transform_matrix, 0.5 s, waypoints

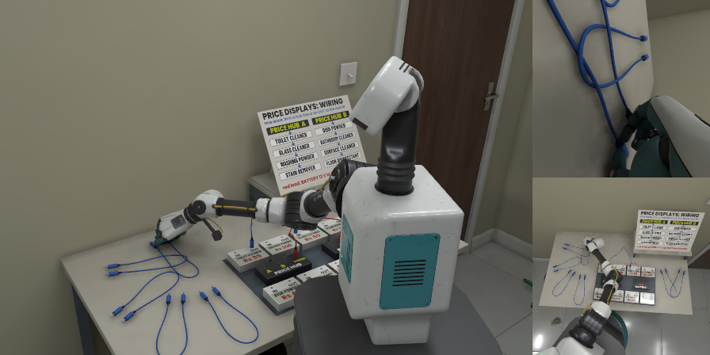R 507 -641 1, 37 -52 -77, 82 58 0, 2, tips 17 34 106, 18 59 108, 6 43 74, -10 40 66, -21 39 59. Base. Camera 298 799 899, -7 -90 -42, -100 7 2
matrix: -0.442 0.817 0.371 0.507 0.626 0.577 -0.524 -0.641 -0.642 0.001 -0.767 0.001; gripper: 0.002; thumb: 0.017 0.034 0.106; index: 0.018 0.059 0.108; middle: 0.006 0.043 0.074; ring: -0.010 0.040 0.066; little: -0.021 0.039 0.059
base: 0.000 0.000 0.000

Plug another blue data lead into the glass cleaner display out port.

matrix: -0.444 0.817 0.369 0.507 0.626 0.577 -0.524 -0.641 -0.641 -0.002 -0.767 0.008; gripper: 0.000; thumb: 0.019 0.045 0.101; index: 0.020 0.047 0.102; middle: 0.006 0.044 0.068; ring: -0.010 0.040 0.060; little: -0.020 0.040 0.055
